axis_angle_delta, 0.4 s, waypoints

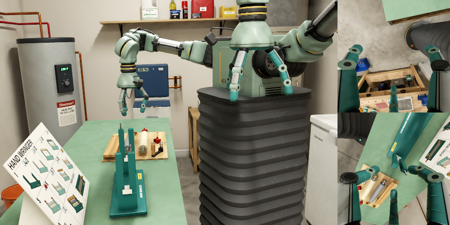R 447 -178 280, 1 0 -100, 96 -29 0, 73, tips 0 -44 146, 39 22 147, -38 22 146. L 317 412 426, 0 0 -100, 0 -100 0, 142, tips 0 82 147, 71 -41 147, -71 -41 147. Base. Camera 747 994 539, -36 -91 -22, -93 37 -3

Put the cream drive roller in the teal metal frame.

right position: -2.4 -17.3 -7.0; rotation: -0.17 -0.10 -0.98 0.9; gripper: 7.3; thumb: 0.0 0.0 0.0; index: 0.1 0.0 0.0; middle: 0.0 0.0 0.0
left position: 0.0 0.0 0.0; rotation: 0.95 -0.28 0.13 0.1
base: 0.0 0.0 0.0
